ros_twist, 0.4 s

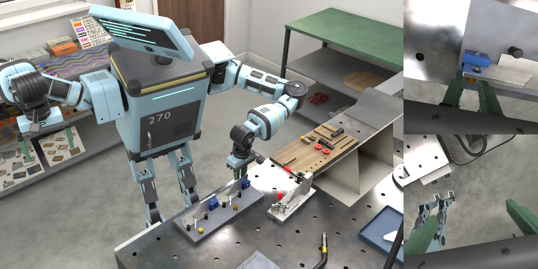R 337 -482 426, 0 0 -100, 0 -100 0, 110. L 371 165 50, 0 0 -100, 20 -98 0, 25. Base. Camera 1329 -505 1125, -71 37 -59, 48 88 -2

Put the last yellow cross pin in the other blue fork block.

right_twist: {linear: {x: 0.000, y: 0.000, z: 0.000}, angular: {x: 0.00, y: 0.00, z: 0.00}}
right_gripper: {position: 0.110}
left_twist: {linear: {x: -0.013, y: 0.057, z: 0.144}, angular: {x: 0.00, y: 0.00, z: 0.00}}
left_gripper: {position: 0.032}
cmd_vel: {linear: {x: 0.000, y: 0.000}, angular: {z: 0.000}}
